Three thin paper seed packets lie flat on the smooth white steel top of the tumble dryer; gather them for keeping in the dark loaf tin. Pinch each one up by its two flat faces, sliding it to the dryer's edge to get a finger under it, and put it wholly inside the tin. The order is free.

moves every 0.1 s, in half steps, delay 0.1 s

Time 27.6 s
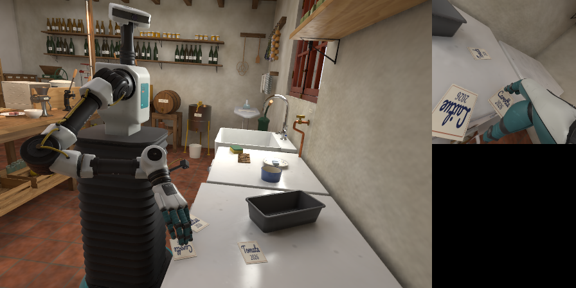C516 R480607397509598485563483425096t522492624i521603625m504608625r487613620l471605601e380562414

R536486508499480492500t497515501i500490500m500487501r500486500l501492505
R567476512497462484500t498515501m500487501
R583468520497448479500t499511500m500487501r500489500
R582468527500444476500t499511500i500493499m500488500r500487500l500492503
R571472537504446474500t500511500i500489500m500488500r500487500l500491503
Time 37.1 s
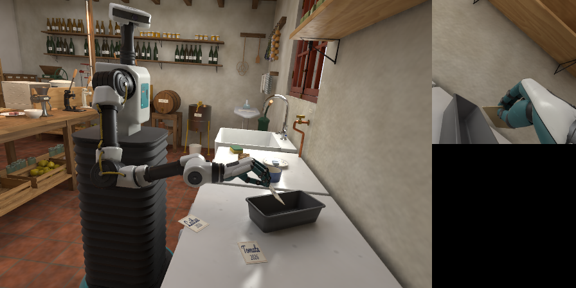C516 R548576427581558500558419505000t515542623i521554626m504553625r488548621l472550610e421586443

R525482526
hold
hold
hold
hold
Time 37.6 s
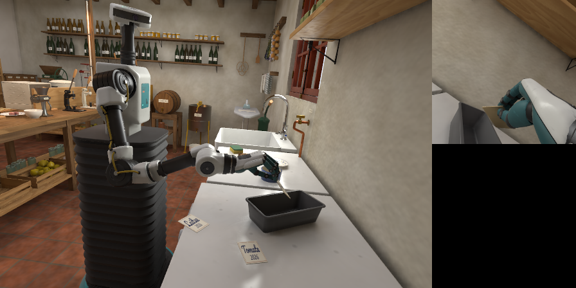C516 R552574431578562504562422503000t515542623i521554626m504553625r488548621l472550610e425586445

hold
R497496503
R495496504
Rt501512496i500488495
hold
hold
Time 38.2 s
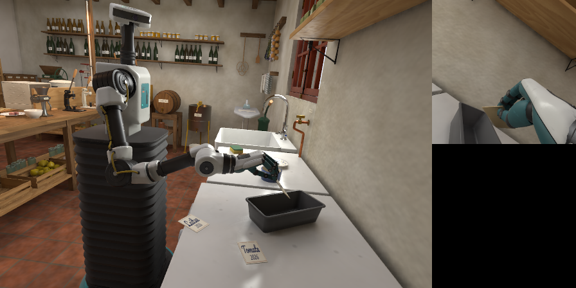C516 R552574432579562504562421503000t515541624i521553626m504553625r488548621l472550610e425586445

R511522500500500504500
R521546497500500509500t501514495i498490496
R530562498499500512500
R529562502499500512500
R527562506499500512500
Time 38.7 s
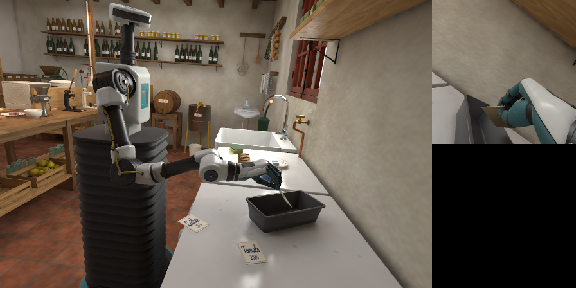C516 R556583431575566504566425504000t516541624i521553626m504553625r488548621l472550610e428586447

R521554508500500511500
R511534506
R504512505
hold
hold
